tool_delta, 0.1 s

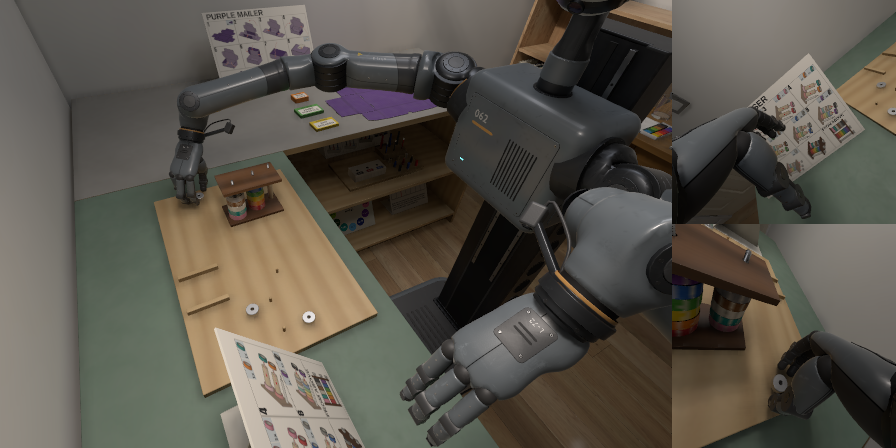R -338 624 716, 0 100 0, -22 0 -98, 38, tips 17 19 124, 26 74 125, 6 74 125, -13 40 66. L 158 391 152, 0 100 0, 90 0 44, 96, tips 17 13 122, 29 -106 123, 6 -107 125, -18 -107 121. Base. Camera 660, 4 71 70, 100 -5 0

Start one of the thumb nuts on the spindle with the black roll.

R500500504500500500499t500500500i500500500m500500500r500500499 L500500500 B500500500
